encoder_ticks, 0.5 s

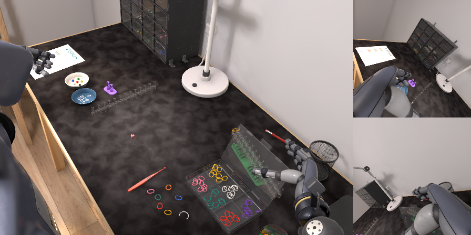R joints 32 19 -9 90 80 -60 25, 619 -91 218, -7 95 -31, 99 11 12, 96, tips 15 -12 123, 21 106 124, 4 106 125, -13 107 122, -28 104 102. L joints -17 17 81 133 71 -88 57, 294 512 223, 78 -47 -42, -43 -88 19, 91, tips 15 12 123, 19 -105 124, 4 -83 122, -13 -90 122, -28 -97 106. Torso joints 616. Camera 108 -390 850, 43 58 -69, 83 -55 5
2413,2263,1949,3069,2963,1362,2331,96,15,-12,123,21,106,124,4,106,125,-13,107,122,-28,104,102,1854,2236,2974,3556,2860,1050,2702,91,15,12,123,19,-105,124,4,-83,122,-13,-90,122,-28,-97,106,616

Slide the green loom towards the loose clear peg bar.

2413,2263,1949,3068,2963,1362,2331,96,15,-12,123,21,106,124,4,106,125,-13,107,122,-28,104,102,1855,2236,2974,3556,2860,1050,2702,72,15,12,123,16,-106,124,6,-43,76,-10,-40,70,-22,-38,62,616
